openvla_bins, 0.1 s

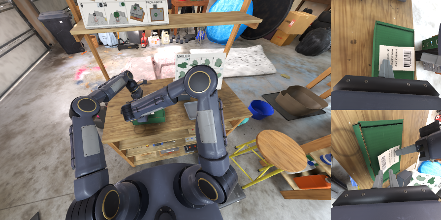R -109 11 702, 19 0 98, -9 -100 2, 16. L -142 -40 793, 44 71 55, 7 59 -81, 0. Base. Head -12 52. Camera 1561, 0 -62 -79

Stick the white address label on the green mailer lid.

144 127 121 126 124 129 130 128 128 128 128 128 128 1 128 128 128 128 128
